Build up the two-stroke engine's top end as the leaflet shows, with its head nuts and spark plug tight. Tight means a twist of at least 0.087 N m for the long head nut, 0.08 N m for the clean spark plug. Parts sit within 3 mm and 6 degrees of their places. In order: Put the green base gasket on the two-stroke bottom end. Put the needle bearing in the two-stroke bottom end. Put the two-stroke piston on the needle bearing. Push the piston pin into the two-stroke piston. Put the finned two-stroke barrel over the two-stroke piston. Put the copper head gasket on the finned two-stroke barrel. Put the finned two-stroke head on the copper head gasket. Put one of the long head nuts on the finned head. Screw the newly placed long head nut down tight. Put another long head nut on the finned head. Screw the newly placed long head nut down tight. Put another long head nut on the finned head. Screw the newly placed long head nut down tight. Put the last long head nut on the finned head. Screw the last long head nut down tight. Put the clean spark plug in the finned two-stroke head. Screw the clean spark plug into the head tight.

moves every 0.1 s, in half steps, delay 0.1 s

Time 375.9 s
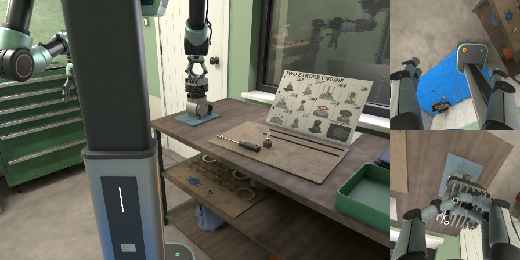C523 R502576598501600501421500561000t500491629i512512631m488499626e499523511 L380576518500600500600500498126t500575645i512426647m488426647e365530434

R495490496505618504500
R495490496506620501500
R492490496506622501500
R490492497504620502500
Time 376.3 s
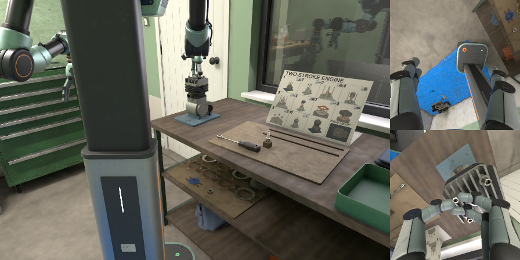C523 R502576596501600501496500600000t500491630i512512632m488499627e499524510 L380576518500600500600500498126t500575645i512426647m488426647e365530435

R492492499504618502500
R490492500504618502500
R490494500506616501500
R490494500506618501500
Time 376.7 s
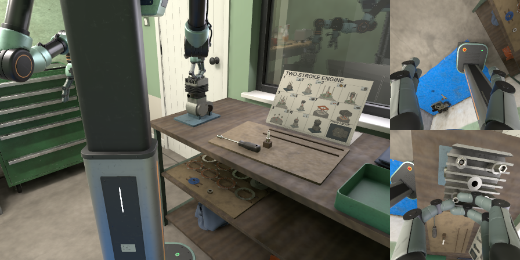C523 R501576595500600500574500567000t500491630i512512632m488499627e499525509 L379576518500600500600500498126t500575645i512426647m488426647e365530435

R490494503503618500500
R490494503503620500500t500518487i500478487m500493495
R491494504504614502500
R492494506504614502500
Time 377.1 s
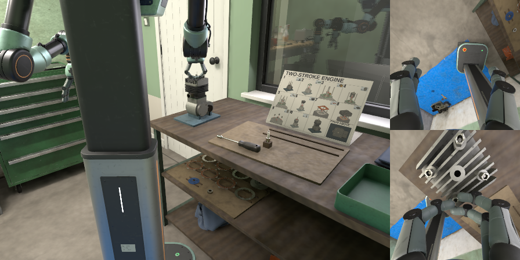C523 R500576594500600501599500488000t500491630i512512632m488499627e497525509 L379576518500600500600500498126t500575645i512426647m488426647e365530435

R494494505503618500500
R495494506503620500500
R495494506504616502500t500516488i500481488m500494495
R498494504503586500500t500507496i500491496m500497498
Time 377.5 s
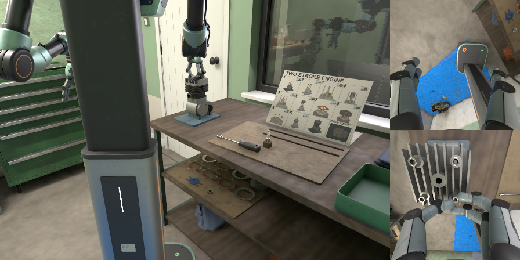C523 R499576595500600501556500417000t500491630i512512632m488499627e497524510 L379576518500600500600500498126t500575645i512426647m488426647e365530435

R498494501503542500500t500499500i500500501m500501500
R498494501504516499500t500498500i500502500m500502500
Rt500497500i500504500m500503500
Rt500496500i500505500m500504500
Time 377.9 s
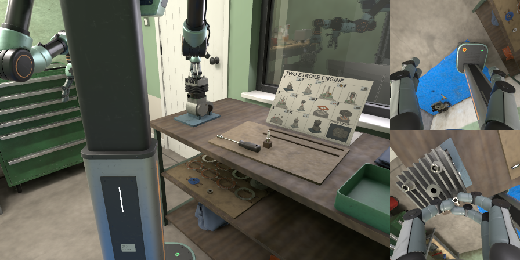C523 R499576596500600501528501404000t500490630i512513632m488500627e497524510 L379576518500600500600500498126t500575645i512426647m488426647e365530435

Rt500494499i500505499m500511501
Ri500500499m500512502
Rt500498500m500510503
hold
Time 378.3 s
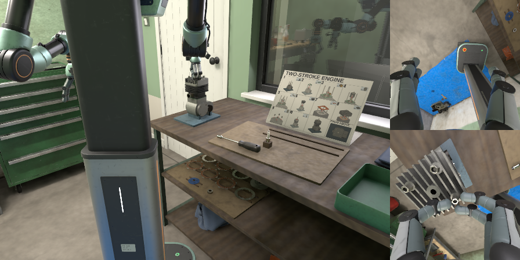C523 R499577596500600501528501404013t500484629i512517632m488510629e497524510 L380576518500600500600500498126t500575645i512426647m488426647e365530435

R496490498i500498499
hold
hold
R496492501
